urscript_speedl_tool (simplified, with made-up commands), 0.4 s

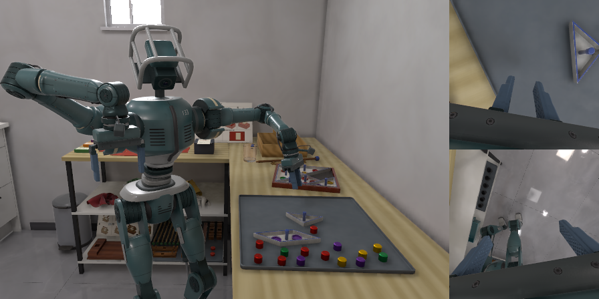R -281 291 827, 0 100 0, -81 0 -59, 110. L 306 490 1253, 22 96 -17, -59 0 -80, 32. Base. Camera 583, 0 26 96, 100 -1 0

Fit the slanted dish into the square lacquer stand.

right: speedl(in_tool([0.000, 0.000, 0.000, 0.00, 0.00, 0.00]), a=5)
right: rq_move(0)
left: speedl(in_tool([0.071, 0.228, 0.021, 0.01, 0.07, 0.00]), a=5)
left: rq_move(180)
set_base([0.000, 0.000, 0.000])
